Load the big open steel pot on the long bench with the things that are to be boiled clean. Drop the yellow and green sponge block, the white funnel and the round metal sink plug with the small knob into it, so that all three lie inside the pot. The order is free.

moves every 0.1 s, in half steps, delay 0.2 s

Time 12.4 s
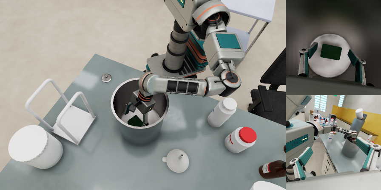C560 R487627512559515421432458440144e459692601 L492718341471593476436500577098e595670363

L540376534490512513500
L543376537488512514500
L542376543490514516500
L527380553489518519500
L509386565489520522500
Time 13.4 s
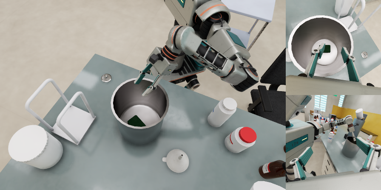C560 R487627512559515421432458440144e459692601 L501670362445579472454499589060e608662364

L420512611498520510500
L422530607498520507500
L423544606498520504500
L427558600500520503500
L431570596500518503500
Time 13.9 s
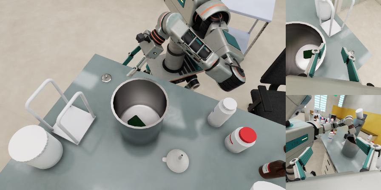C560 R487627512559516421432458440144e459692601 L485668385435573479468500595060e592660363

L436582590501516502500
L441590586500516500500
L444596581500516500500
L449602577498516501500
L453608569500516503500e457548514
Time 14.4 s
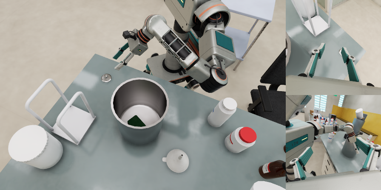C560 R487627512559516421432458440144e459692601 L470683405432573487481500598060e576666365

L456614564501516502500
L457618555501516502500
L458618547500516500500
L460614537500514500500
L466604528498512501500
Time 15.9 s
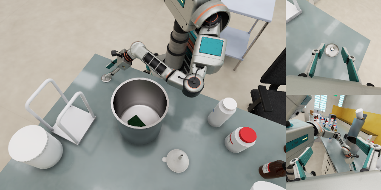C560 R487627512559515421432458440144e459692601 L451730426430572501502500600060e562689372

L480548501
L482544499
L484536500
L492524499501500502500
hold
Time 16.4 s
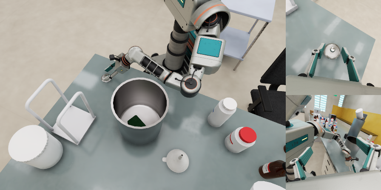C560 R487627512559516421432458440144e459692601 L447740426430572502503500600060e561694374

L500502500
hold
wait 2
L500500500500500500460
L500500500500500500460
L500500500500500500460
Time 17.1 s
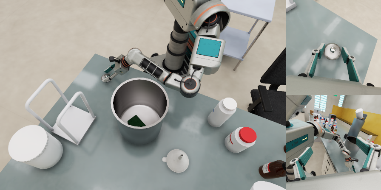C560 R487627512559515421432458440144e459692601 L447741426430571502503500600060e561695375

L500500500500500500460
L500500500500500500482
hold
hold
hold
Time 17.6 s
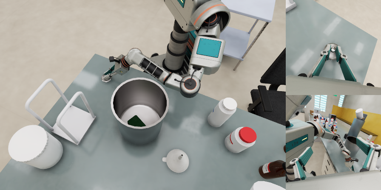C560 R487627512559515421432458440144e459692601 L447741426430571502503500600019e561695375

L500468497500496500500e493478495
L501434494500494500500
L504394486500490500500
L512376480499486498500
L521366468499484498500
L527366460499484498500
L532370451502484499500
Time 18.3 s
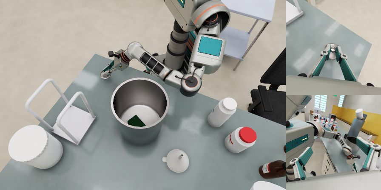C560 R487627512559515421432458440144e459692601 L447727424430571499498500600019e560688373

L538374441502484499500
L544380436500484500500
L549386430500484500500
L553392426499482498500
L557396421499482498500
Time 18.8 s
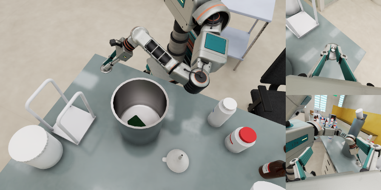C560 R487627512559515421432458440144e459692601 L455697412431571490485500599019e566672368

L560402415499482498500
L564406410500482500500
L568414406500482500500
L570420405499482498500
L573430400499480498500
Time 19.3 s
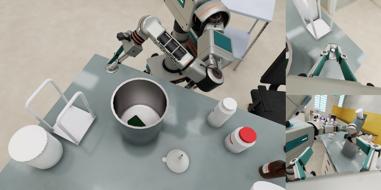C560 R487627512559515421432458440144e459692601 L468676395433572481473500596019e578663365

L574438397500478497500
L574452391500476497500
L568466394502476496500
L554492405501474494500
L538512423502474496500
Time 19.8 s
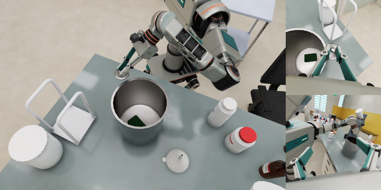C560 R487627512559515421432458440144e459692601 L482663376437572473460500592019e589659364

L521520452
L508512475500490497500
hold
L500500500
hold
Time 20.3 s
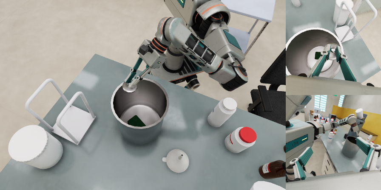C560 R487627512559515421432458440144e459692601 L490664361443574465447500585019e596659364

hold
hold
L503532485503496497500
L506566467505494493500
L511604450508490488500
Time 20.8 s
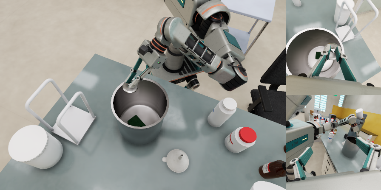C560 R487627512559515421432458440144e459692601 L490664361444575464447501585019e596659364

L514620440510490487500
L512628439512488486500
L511630440512488486500
L509632441512488486500
L509632444512488486500e502516499
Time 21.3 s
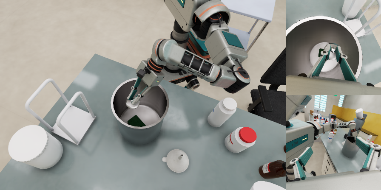C560 R487627512559516421432458440144e459692601 L492686350453581466441500581019e600664364

L505626449510488487500e494514499
L505614455508490488500
L501596463508492491500
L502578470507494492500
L501550482
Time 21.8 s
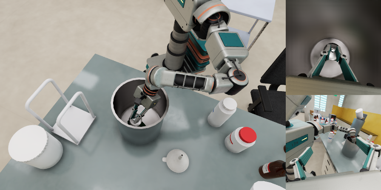C560 R487627512559516421432458440144e459692601 L493712339464588469435500576019e600668363

hold
L502504499500498500500
hold
hold
hold
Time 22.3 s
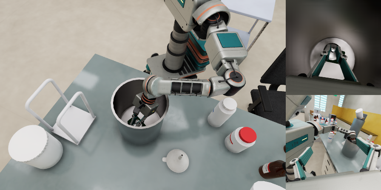C560 R487627512559515421432458440144e459692601 L493721336467590471433500574019e598670363

L500500500500500500540
L500500500500500500540
L500500500500500500540
hold
hold
hold
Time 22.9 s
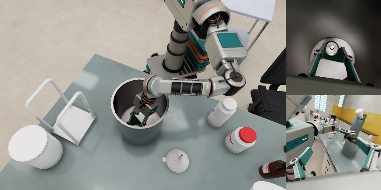C560 R487627512559515421432458440144e459692601 L493721336467590471432500574060e598670363

hold
hold
hold
hold
hold
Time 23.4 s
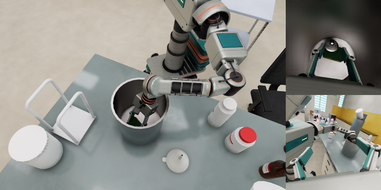C560 R487627512559515421432458440144e459692601 L493721336468590471432500574060e598670363

hold
hold
hold
hold
L497468513498504501500
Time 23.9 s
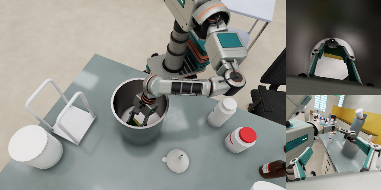C560 R487627512559515421432458440144e459692601 L493721336468590471432500574060e598670363

L496434524494508505500
L496396539492510509500
L498378548489510512500
L496370552488512514500
L494368553488510514500
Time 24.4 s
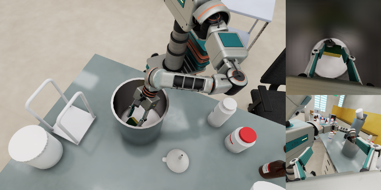C560 R487627512559515421432458440144e459692601 L493710340463588469436500576060e599668363

L501374543487504516500
L514378527485496517500
L542392495485488517500
L570404462488484514500
L592422436492480512500
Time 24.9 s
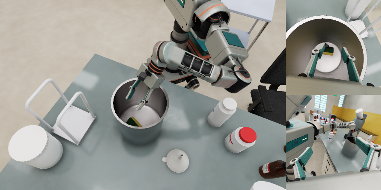C560 R487627512559515421432458440144e459692601 L494683349453579462438501578060e601664364

L602436426493482508500
L608454421495482507500
L611468418497482505500
L614486416497482505500
L616506417495482504500e592512531
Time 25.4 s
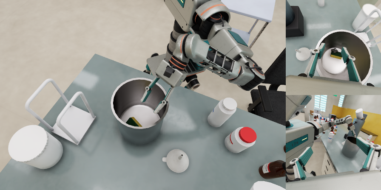C560 R487627512559515421432458440144e459692601 L513668336452573451428500570060e615662366

L613528420497482503500e591518537
L607548422497482503500
L598572427498482501500
L586590431498482501500
L569608442500484500500
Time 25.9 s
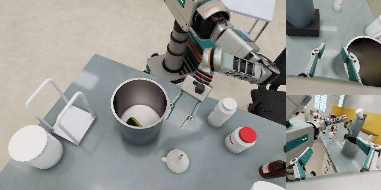C560 R487627512559515421432458440144e459692601 L539673317458570443419499559060e638665375

Re500502500 L553618447499484498500e545520530
L535618454499486498500e529518517
L521612460497488500500e515516509
Re500500500 L508596468497490500500e503510503
L501578476497492500500
